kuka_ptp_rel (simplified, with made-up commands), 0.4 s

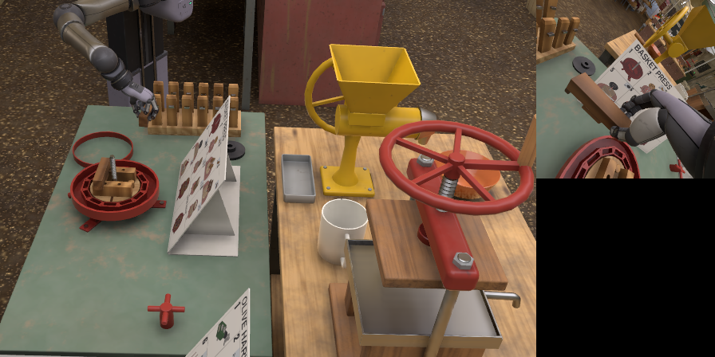R joints 105 114 76 90 -67 -66 -51, 325 -516 230, -2 3 -100, 92 38 0, 21, tips 13 23 104, 20 56 105, 5 56 105, -8 36 47. Torso joints 828. Base. Camera 1346 -1772 1225, -35 72 -60, 88 47 6

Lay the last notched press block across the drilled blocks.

PTP_REL {A1 -9.64, A2 1.37, A3 3.84, A4 9.01, A5 -32.69, A6 10.25, A7 62.83}
GRIP(6.3)
SET_thumb({thumb_x -0.9, thumb_y -1.0, thumb_z 0.5})
SET_torso({t1 -1.2})
